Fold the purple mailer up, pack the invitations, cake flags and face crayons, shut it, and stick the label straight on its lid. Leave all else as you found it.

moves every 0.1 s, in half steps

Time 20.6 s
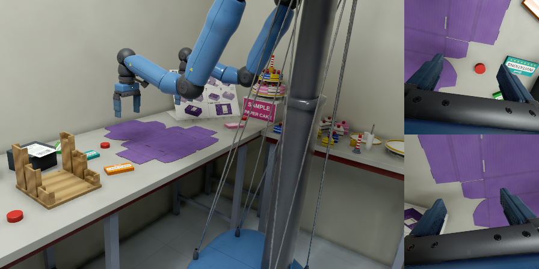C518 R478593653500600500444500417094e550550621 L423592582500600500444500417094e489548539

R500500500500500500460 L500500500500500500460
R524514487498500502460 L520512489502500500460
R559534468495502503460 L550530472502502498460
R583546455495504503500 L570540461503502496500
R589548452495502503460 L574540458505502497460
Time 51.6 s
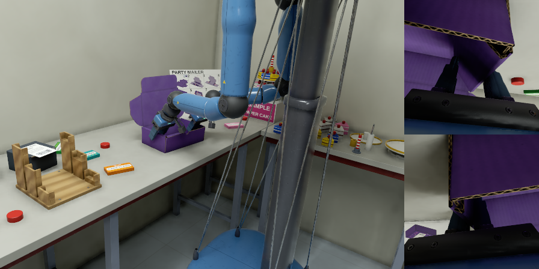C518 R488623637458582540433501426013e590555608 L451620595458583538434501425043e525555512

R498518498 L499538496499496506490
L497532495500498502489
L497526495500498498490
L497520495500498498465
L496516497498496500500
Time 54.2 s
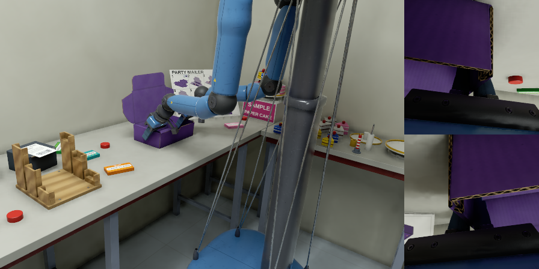C518 R473624651453582534443501418013e575556610 L440623601451581531444499417013e517556522

R503510505511510491500 L493508495485486506500
R503522505 L493520495489488505500
R502534502507506495500 L494534497492490503509
R502544502 L496544499494494501509
R502552502505506495509 L496544499496496499509
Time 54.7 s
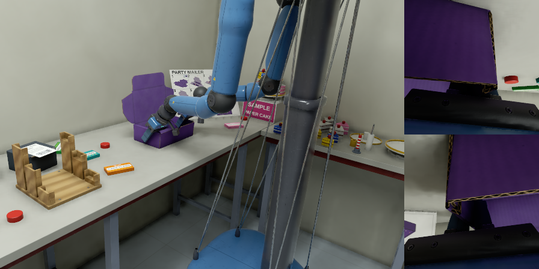C518 R473624652455581538442506419015e572555610 L440626600447581525448492415018e515555525

R504554503
R495534503504504499509 L494532501
R495532505506504501509
R495528505508504503510 L492530501499494506510
R495528505508504503503
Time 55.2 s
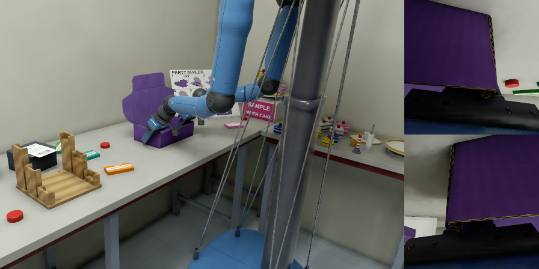C518 R474627651458583537442506419017e571555611 L440627600450583524448493415028e514556526

hold
hold
hold
L490528501499494508497
L490528501499494508496
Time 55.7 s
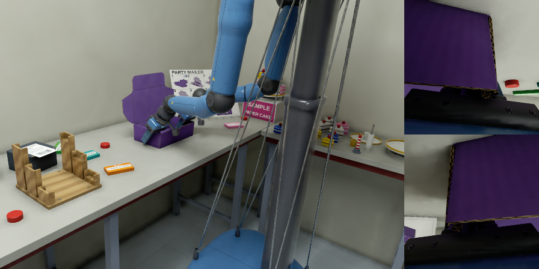C518 R474627651458583537442506419020e571555611 L440627600450583524448493415028e514556526

hold
hold
hold
L492528501501494508497
hold
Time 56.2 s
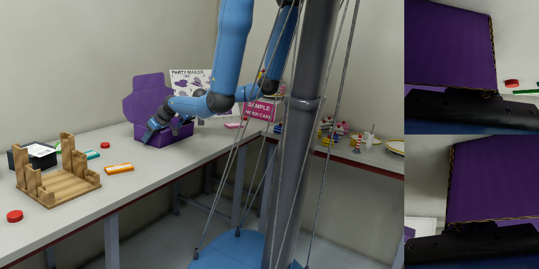C518 R474627651458583537442507419020e571555611 L440627600450583524448493415021e515556526

R495528507508506503512 L492528501499494508510
R495528505 L492530503
R494530503506504503500 L494530503501496506500
R494532503501502504500 L493532505503498505500
R494532503501500506500 L494534503506498503500
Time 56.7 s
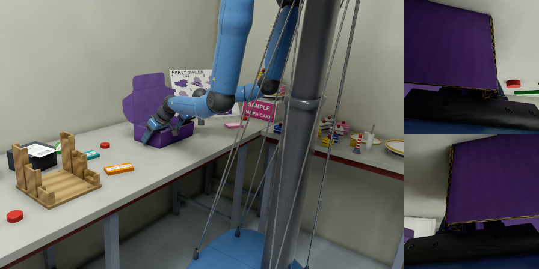C518 R474627651457584535443505418032e571555611 L440627601451583526446495416031e514556526

R493532505503502506500 L492534503505498505500
R495528507 L490528501
R497504508505502505500 L490504499501496506500
R497480508503502505500 L490482499503498506500
R495476507 L490478501
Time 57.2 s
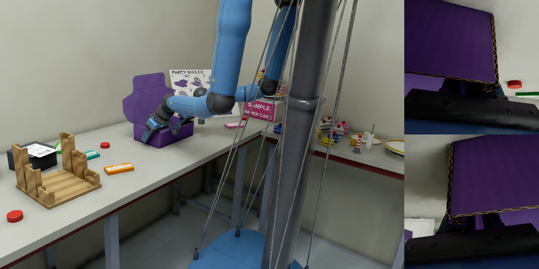C518 R473625651456584533443502418032e574556610 L440625601453583528446497416032e516556524

hold
R504496499503500505500
hold
hold
hold
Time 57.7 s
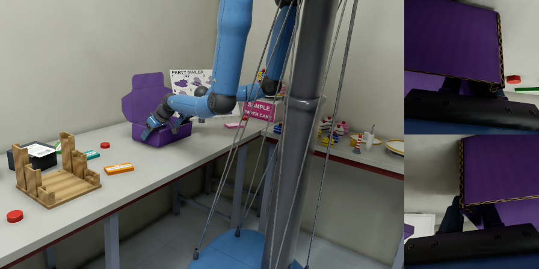C518 R473624651454582535443503418032e575556610 L440624601450582529446497416032e516556523

hold
R498502502 L498502502
R498502502 L498502502
hold
hold
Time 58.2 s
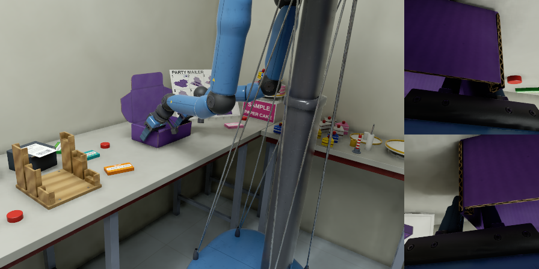C518 R472624652454582535443503418032e574556610 L439624601450582529446497416032e516556523

R490506497502500498468 L493506495498498500490
R482512496503500496500 L485512492496494501490
R488510498505504497500 L487512492494492503490
R498506502509506495500 L495508495493494505490
L499504496495496503490
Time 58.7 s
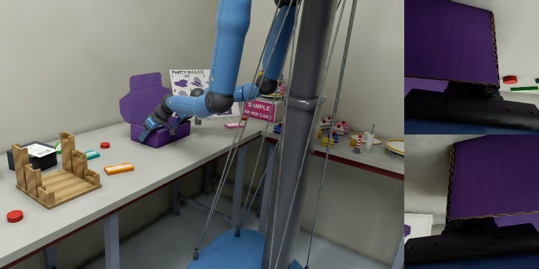C518 R470626651457582539441508420017e570555611 L437625600447582524450493414022e515556525

L500504498498498502477
hold
hold
hold
hold
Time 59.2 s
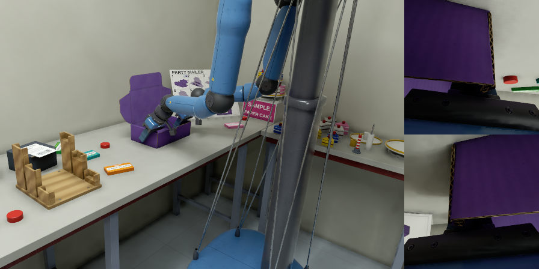C518 R470626651456582537443506418015e571555611 L437625600448582525448494415016e515556525

R500502502505506497500
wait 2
R502504502505506497507 L498506498495492503507
R501508504 L499510496
R501516504 L499518496
R501524504 L499526496
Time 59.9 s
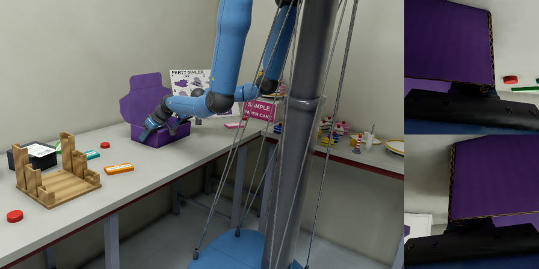C518 R470626651456582538442507419016e570555611 L437625600448582525449494414016e514555525

R502534502503504496507 L498536498496496501507
R502544502 L498544498496496501500
R501542504504504499500 L498542498498496502507
hold
hold
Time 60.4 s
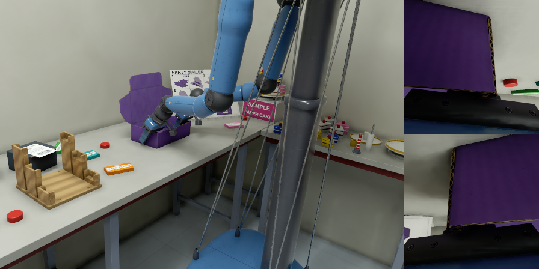C518 R471627651458583537442507419016e568555611 L437627599450583523449493414017e513555527

L496534499499496508507
hold
hold
hold
hold
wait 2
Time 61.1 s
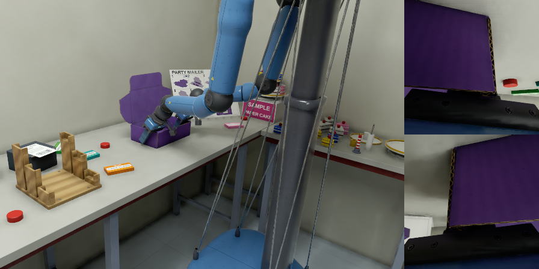C518 R471627651458583537442507419016e568555611 L437627599450584523449493415017e513555527

R499534504506504503510 L496534499501494508510
R499534504506504503505 L496534499501494508504
hold
hold
R499534506508504503500
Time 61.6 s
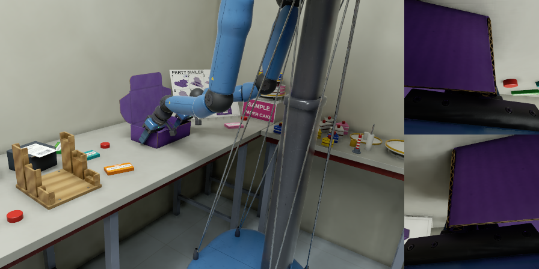C518 R471627651458583536442506419021e568555612 L437627599450584523449493415021e513555527

hold
R499534506508504503511 L496534499501494508511
R497536504 L496536501
R496536501505504505500 L498536502503496508500
R496538501501500508500 L497538504507500505500
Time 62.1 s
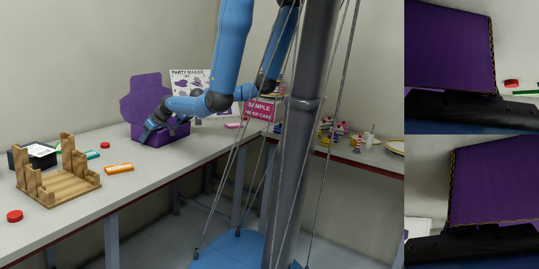C518 R470627650458584534444505418029e568555612 L437627600451584526447495415029e513555527

R496538501503500508500 L498540502
R499538506505504507500 L494540499503496506500
R499522506505504507500 L494522497
R499492508 L492492497503496506500
R501476508505502507500 L494476497
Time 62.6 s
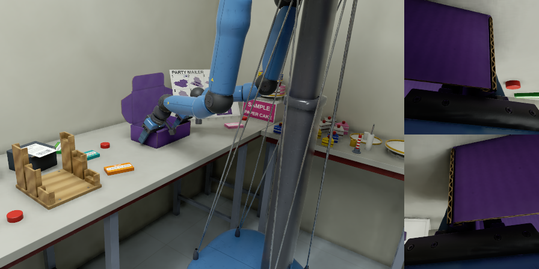C518 R470626651456584533444503417032e570556611 L437626600453584527447497415032e514556525

R499478506 L496478499505498509500
R504490499
hold
hold
hold
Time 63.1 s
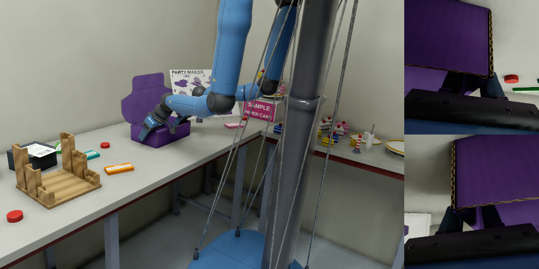C518 R470624651454582534444503417032e572556611 L437624600450582528447497415032e516556524

hold
R498504502 L498504502
R500502502 L500502500
hold
hold
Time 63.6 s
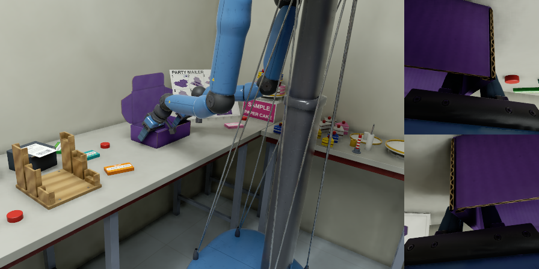C518 R470624651454582534444503417032e572556611 L437624600450582528447497415032e515556524

hold
R505468497493498491500 L505468497495500489500
R507434495486496484500 L511434491493500481500
R509420493484496482500 L515422490491500477500
R513422494482502481540 L512424485491494477540
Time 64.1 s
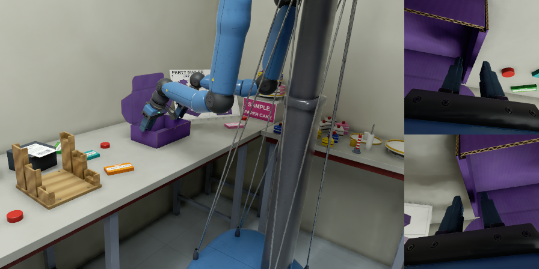C518 R472610650463589525446501416032e570555611 L439610598462590523448500415032e515556524

R531430506479534489540 L487428474494470481540
R553440523478568497540 L461440458500444486540
R580466537480584501540 L440466439502432488540
R595490545480588501534 L427490428501430490540
R603504546480588501500 L419502424499430490538
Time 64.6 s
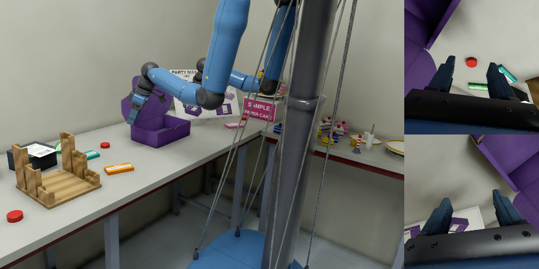C518 R491600658481595524405489470076e573556611 L425600583467594504501504400063e507555530

R603506546480588501500 L417506424499430490500
R602506548480588499500 L415506428501432490500
R602506548480588499500 L412506432501432490500
R603506546478588501500 L410506435501430490500
R602506548480588501500 L410506437501434490500
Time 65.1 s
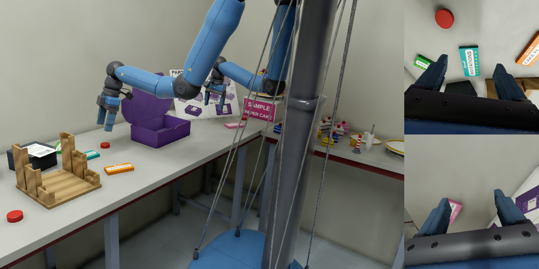C518 R519601672496599513416490553076e579556609 L401602564481597487563502423079e486548536

R602506548480588499500 L412506438501450492500
R603506546480584499500 L417504442501468496500
R604504548486562500500 L450502465500484498500
R597504545492536499500 L485500490
R561502526496518499500
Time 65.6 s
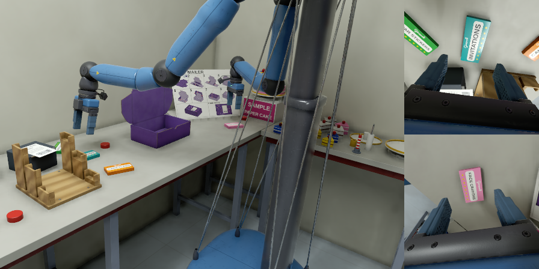C518 R546603684500600500458500591076e578556612 L386603554488598484579500438079e469538537

R521500509 L502498502
hold
hold
hold
hold
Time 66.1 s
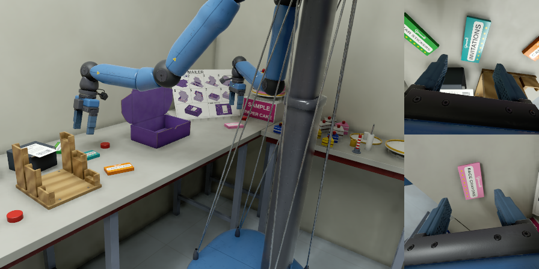C518 R547602684500600500459500591076e578556612 L386603554488598484578500438079e469538537

R504500499 L504498501
R504498499 L504496499
R502498498 L502496498
hold
hold
